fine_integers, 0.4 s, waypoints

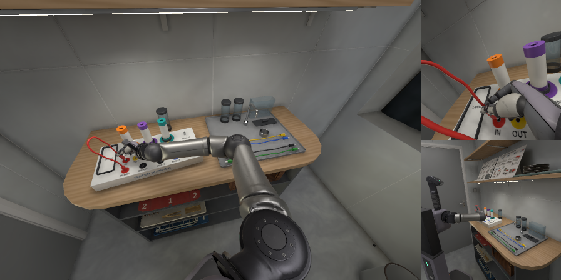R 650 -31 954, 42 83 -36, 85 -50 -16, 0, tips 13 35 105, 13 48 107, 6 38 53, -8 36 47. Base. Head -43 45. Camera 111 -57 1410, 52 -48 -70, -68 -74 0
64954,-3143,95445,-19252,-9598,-11859,0,1256,3501,10549,1320,4819,10661,552,3775,5294,-833,3616,4696,0,0,0,-7424,7799

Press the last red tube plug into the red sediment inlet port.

64879,-3928,94596,-19259,-9605,-11863,22,2058,8108,7212,2545,82,6817,551,3722,5326,-831,3620,4688,8,1,0,-7415,7793
